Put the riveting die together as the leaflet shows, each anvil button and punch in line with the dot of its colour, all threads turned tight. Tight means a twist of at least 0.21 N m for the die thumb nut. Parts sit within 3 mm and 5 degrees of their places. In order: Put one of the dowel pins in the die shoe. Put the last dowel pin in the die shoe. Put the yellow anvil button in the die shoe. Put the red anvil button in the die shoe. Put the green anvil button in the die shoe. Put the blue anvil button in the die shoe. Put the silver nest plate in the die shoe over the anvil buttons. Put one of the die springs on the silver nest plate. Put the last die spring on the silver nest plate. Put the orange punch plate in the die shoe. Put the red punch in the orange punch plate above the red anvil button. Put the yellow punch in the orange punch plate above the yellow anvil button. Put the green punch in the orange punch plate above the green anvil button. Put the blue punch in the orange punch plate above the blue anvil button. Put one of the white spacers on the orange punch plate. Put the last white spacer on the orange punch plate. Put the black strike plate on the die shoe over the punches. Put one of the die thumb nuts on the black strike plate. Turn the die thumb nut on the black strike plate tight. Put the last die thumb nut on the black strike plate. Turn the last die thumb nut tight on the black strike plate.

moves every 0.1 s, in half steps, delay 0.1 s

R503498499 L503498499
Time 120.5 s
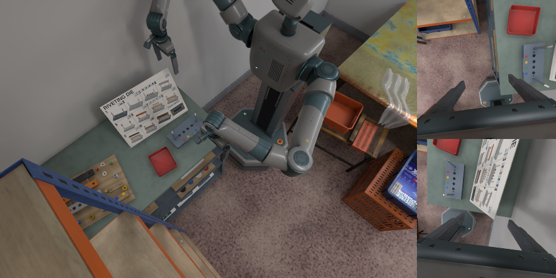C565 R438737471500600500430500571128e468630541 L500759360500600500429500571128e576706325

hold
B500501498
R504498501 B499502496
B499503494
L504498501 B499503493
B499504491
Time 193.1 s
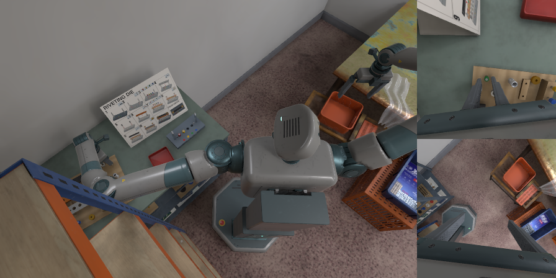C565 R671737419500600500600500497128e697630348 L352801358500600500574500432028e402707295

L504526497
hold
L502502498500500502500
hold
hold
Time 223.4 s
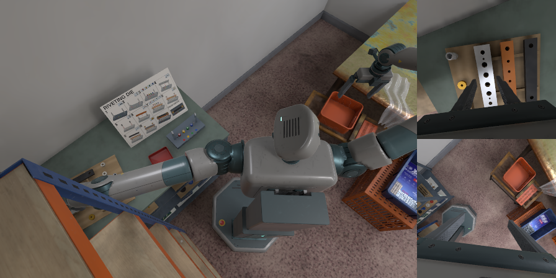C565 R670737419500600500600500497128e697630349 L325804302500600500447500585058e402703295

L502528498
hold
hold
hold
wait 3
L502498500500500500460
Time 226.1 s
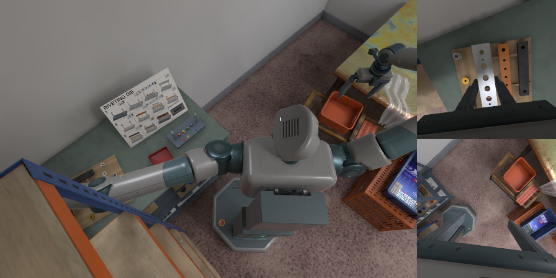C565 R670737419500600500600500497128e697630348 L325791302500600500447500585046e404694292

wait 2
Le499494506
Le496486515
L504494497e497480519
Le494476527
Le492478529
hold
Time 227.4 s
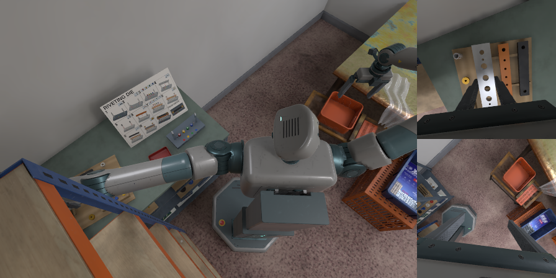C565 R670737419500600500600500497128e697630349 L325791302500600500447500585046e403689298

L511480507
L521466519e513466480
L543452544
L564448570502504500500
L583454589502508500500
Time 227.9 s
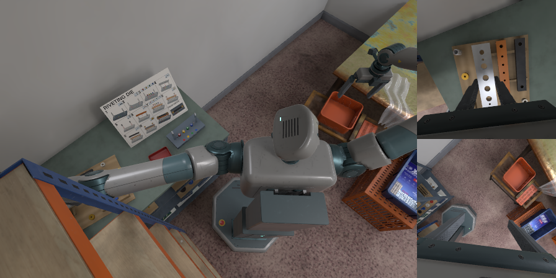C565 R670737419500600500600500497128e697630349 L328786306500600499446500584046e404684295

L595464600502514500500
L602474605502518500500
L604480604502522498500
L606482604502528498500
L608484604502534498500
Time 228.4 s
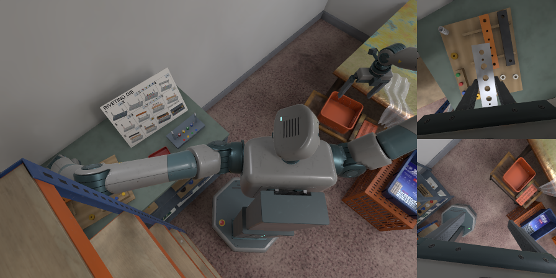C565 R670737419500600500600500497128e697630349 L349780328499600499458500591046e411664296

L607484602502538498500
L609484600502542498500
L607484596502546500500
L604486590502548500500e508466529
L599486583502550500500
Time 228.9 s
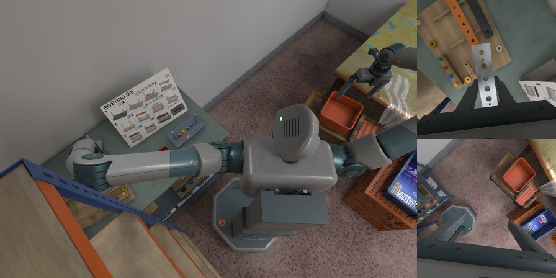C565 R670737419500600500600500497128e697630349 L370778348499600500486500599046e414655300

L594488576500550498500
L589488572500550498500
L584488567500550498500
L582488563502550500500
L579488559502550500500
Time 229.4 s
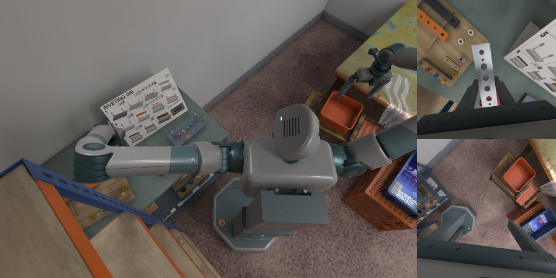C565 R670737419500600500600500497128e697630349 L386776362499600500518501598046e414652305

L577488556502550500500
L572488552500550498500
L570488549500550498500
L567490547500550500500
L565490547502550500500
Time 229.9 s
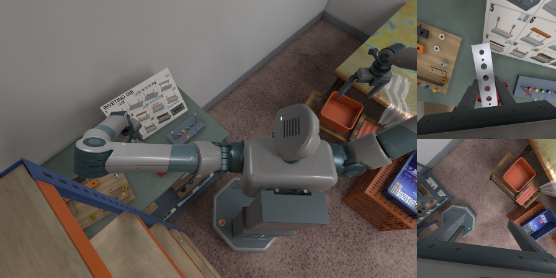C565 R670737419500600500600500497128e697630348 L402775375500600500554500584046e413652310

L565490545502550500500
L563490544502550500500
L563490542500550500500
L560490540500550500500
L560490538500550500500
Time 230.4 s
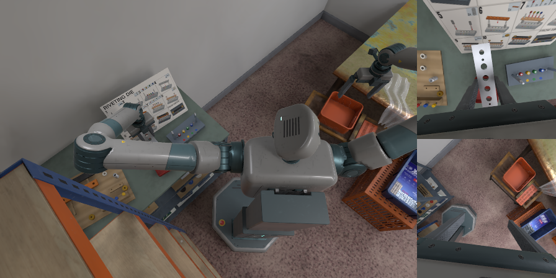C565 R671737419500600500600500497128e697630348 L415773384499600501580500560046e410655315

L558490536500550500500
L557492534502550500500
L557492534502550500500
L555492535502550498500
L555492533500550498500
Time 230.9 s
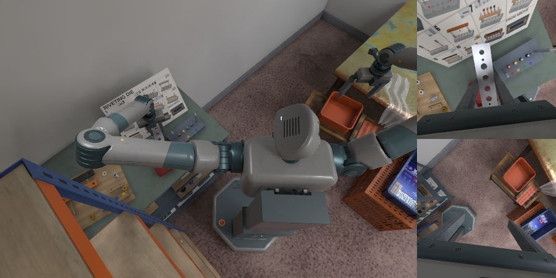C565 R671737419500600500600500497128e697630348 L426772391500600501596500528046e407661320

L553492533500550500500
L553490531500550500500
L553490531502550500500
L553492529502550500500
L551494529502548500500
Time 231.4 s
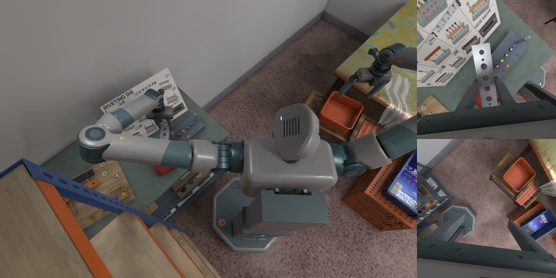C565 R671737419500600500600500497128e697630348 L436771398500600501600500493046e403669327

L550496527500548500500
L551496529500550500500
L550498527500550500500
L548500525502550500500e486582546
L544502522502544500500e488580540
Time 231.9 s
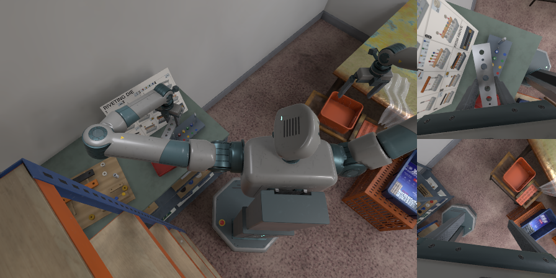C565 R671737419500600500600500497128e697630348 L445771404500600501593500462046e400679334

L537504519502538500500e491578538
L531504516500532500500e495552535
L528508514500532500500e504506540
L530510514500534500500
L533516516500532500500
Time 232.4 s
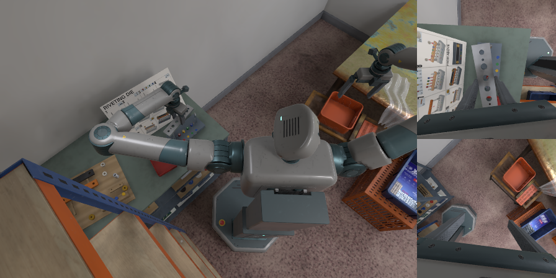C565 R670737419500600500600500497128e697630348 L452773408500600501580500440046e399691342

L528518512502528500500
L521518509502520498500
hold
L506504499
hold
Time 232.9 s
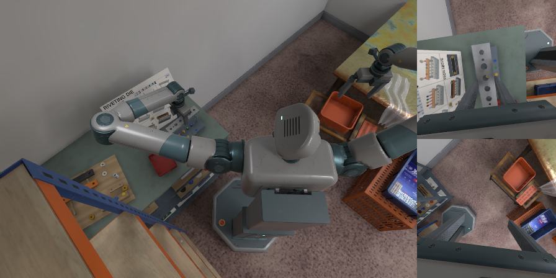C565 R671737419500600500600500497128e697630348 L456777410501600501569500428046e401684349

hold
hold
hold
L500496498500500502500
hold
hold
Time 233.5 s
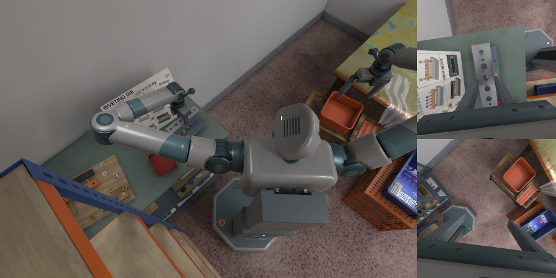C565 R671737419500600500600500497128e697630348 L457777410501600501569500428046e401684350

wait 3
L500496498
hold
hold
L501506496498500500500
L503518493498502500500
L503526493
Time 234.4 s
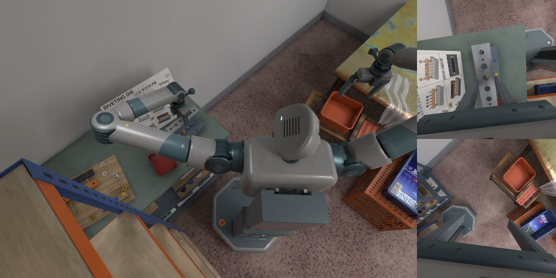C565 R671737419500600500600500497128e697630348 L456778410500600501569500427046e402683351

L503528495
L501526496
L501526496
L499530496
L500538498
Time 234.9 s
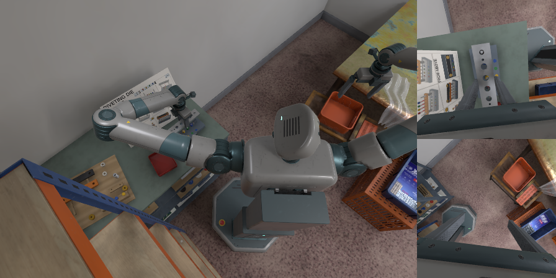C565 R671737419500600500600500497128e697630348 L457784410500600500568500427046e402683353

L502552498
L500566498
L500570498
L499566496
L501550496
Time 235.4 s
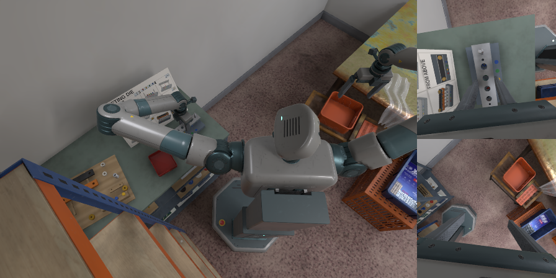C565 R671737419500600500600500497128e697630348 L457797410500600500569500427046e403684359

L499536496
L500524498
L500520498
L500518498
L499516496
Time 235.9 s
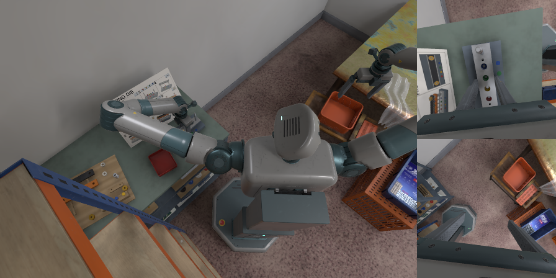C565 R671737419500600500600500497128e697630348 L457805410501600501568500427046e405686365

L499510496
hold
hold
hold
hold
L500500498500500500510
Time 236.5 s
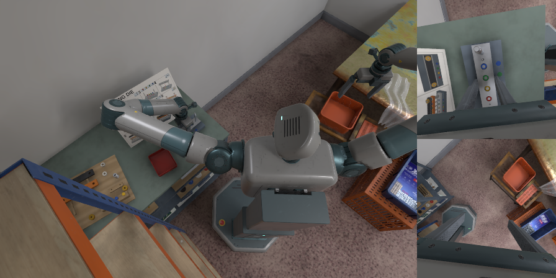C565 R671737419500600500600500497128e697630348 L457806410501600501568500427046e405687366

L500500498500500500508
hold
hold
L502488498
L502470498e496496484
L502438498e491490465
